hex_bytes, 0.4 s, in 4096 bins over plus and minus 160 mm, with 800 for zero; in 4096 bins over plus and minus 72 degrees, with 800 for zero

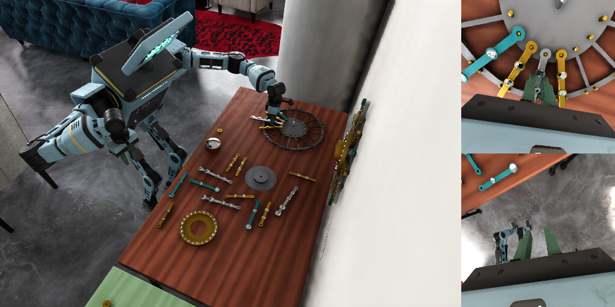R -418 922 803, 0 100 -1, -58 0 -82, 26. L 228 1099 1233, 1 100 -1, -31 -1 -95, 12. Base. Camera 1120, 0 74 67, 100 0 0

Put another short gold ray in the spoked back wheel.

800800800800800800C398008007DA800800800C30800800800
